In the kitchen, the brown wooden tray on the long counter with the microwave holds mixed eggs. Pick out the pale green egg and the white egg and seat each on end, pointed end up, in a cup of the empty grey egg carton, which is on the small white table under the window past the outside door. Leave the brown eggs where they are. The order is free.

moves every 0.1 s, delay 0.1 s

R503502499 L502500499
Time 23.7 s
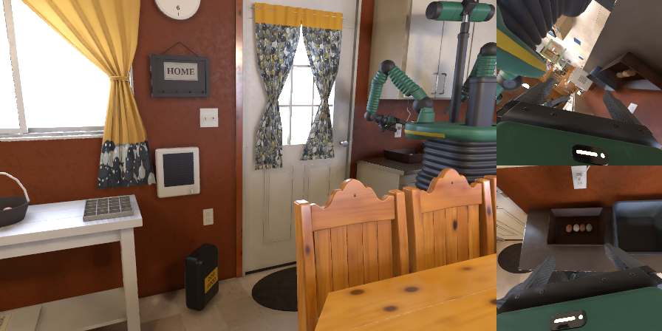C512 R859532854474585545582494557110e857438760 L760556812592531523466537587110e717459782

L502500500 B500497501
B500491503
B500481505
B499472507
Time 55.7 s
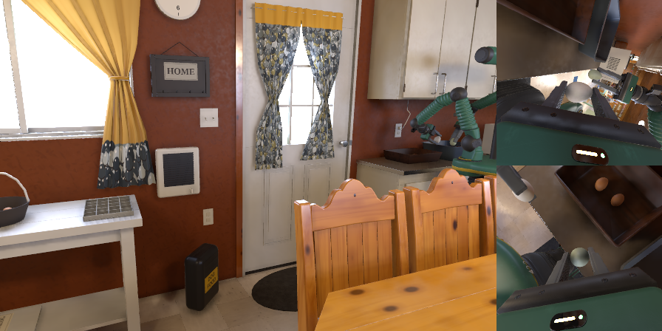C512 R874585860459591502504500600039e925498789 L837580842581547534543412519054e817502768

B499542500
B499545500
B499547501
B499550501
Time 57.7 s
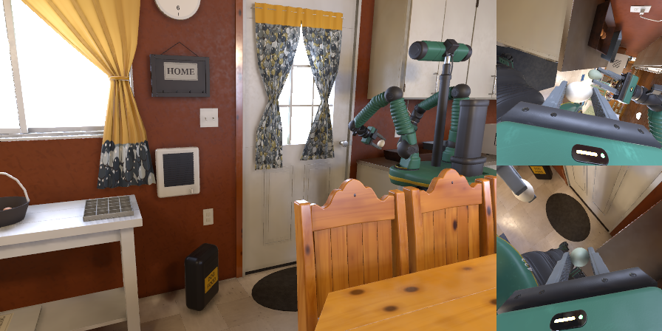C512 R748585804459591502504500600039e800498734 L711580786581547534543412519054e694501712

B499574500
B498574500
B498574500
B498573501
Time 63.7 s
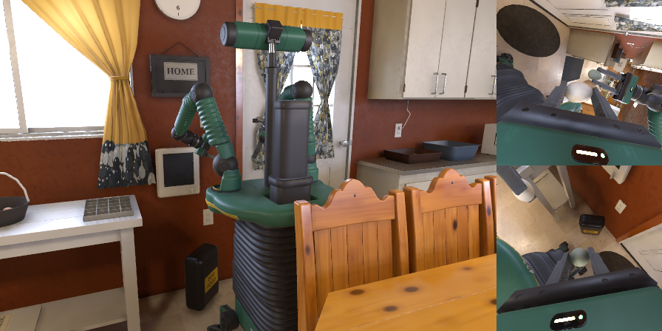C512 R499586693459591501503500600039e550498622 L462581674581547535543412519054e443501599

B499569500
B499571500
B499572500
B499572500
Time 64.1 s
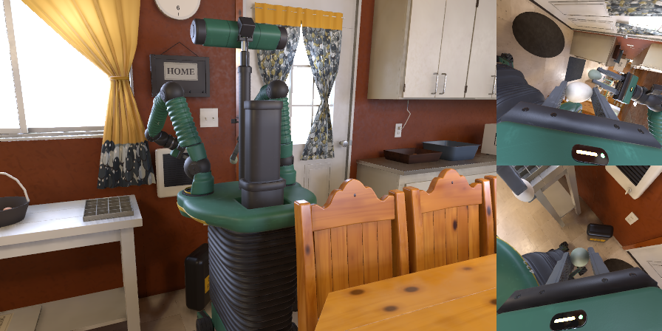C512 R470586680459591501503500600039e521498609 L433581661581547535543412519054e414501586

B499573501
B499573501
B499573500
B499574500
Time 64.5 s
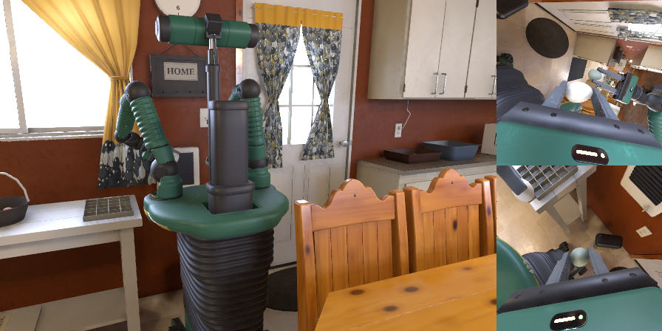C512 R440586666459591501503500600039e491498595 L402581647581547535543412519054e384501573

B499574500
B499573500
B499571501
B499570501
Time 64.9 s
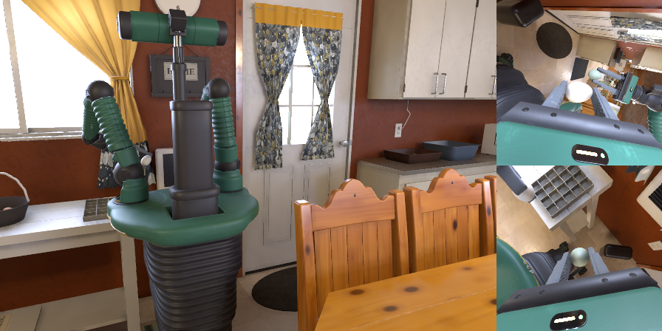C512 R409586653459591501503500600039e461498582 L372581634581547535543412519054e354501559

B499570500
B499569500
B499566500
B499564500
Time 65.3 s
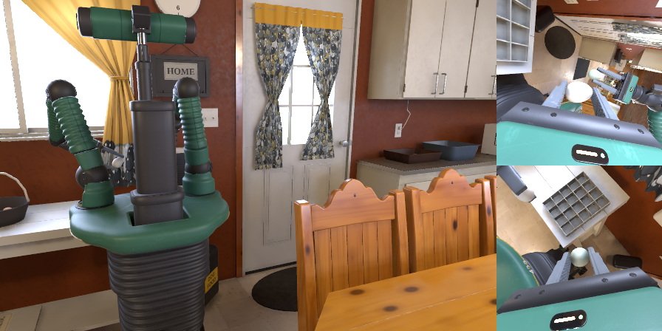C512 R381586640459591501503500600039e433498569 L344581621581547535543412519054e326501547

B499563500
B499560500
B500557501
B500555501
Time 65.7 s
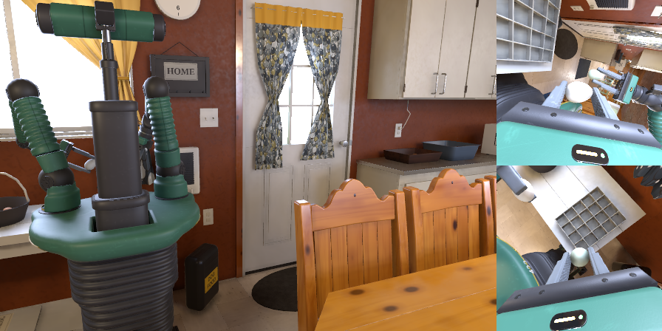C512 R359586630459591501503500600039e414498561 L322581611581547535543412519054e307501538

B499552500
B499549500
B499546500
B499543500
